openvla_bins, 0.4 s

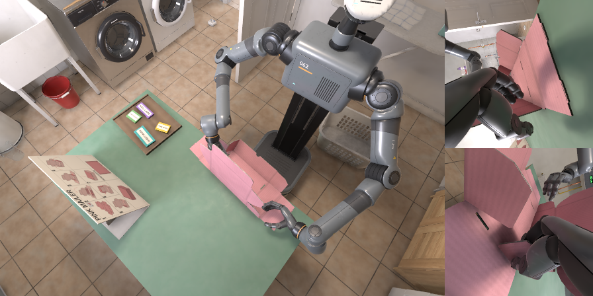R -32 79 1175, -31 68 66, 72 62 -30, 0, tips 16 38 123, 24 52 125, 6 53 124, -13 52 120. L 195 296 1038, -85 19 50, -5 90 -43, 46, tips 17 -15 124, 26 -78 124, 6 -78 124, -15 -79 121. Base. Camera 1124, -1 -42 -91

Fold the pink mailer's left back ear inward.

128 130 130 128 128 128 0 128 128 128 128 128 128 128 128 128 128 128 128 110 117 133 129 130 132 123 128 128 128 128 128 128 128 128 128 128 128 128 128 128 128
